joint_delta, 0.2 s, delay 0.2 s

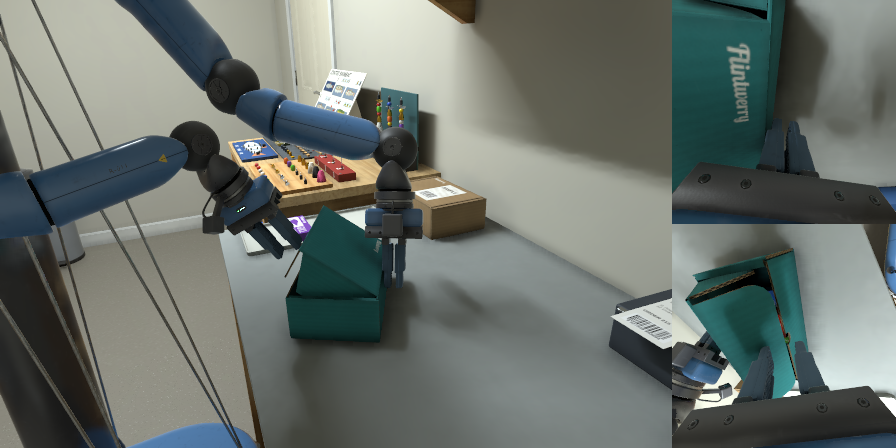R joints -42 -13 112 -12 -68 -42, 398 12 123, 51 19 -84, -86 12 -49, 29. L joints -15 33 43 21 -74 -87, 582 -2 57, -4 -34 -94, 99 -13 0, 8. Torso joints 816. Base. Camera 558 -698 449, -9 92 -38, 100 7 -6

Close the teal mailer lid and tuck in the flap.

R582567465641375421501 L500498503500498500501 B500500500
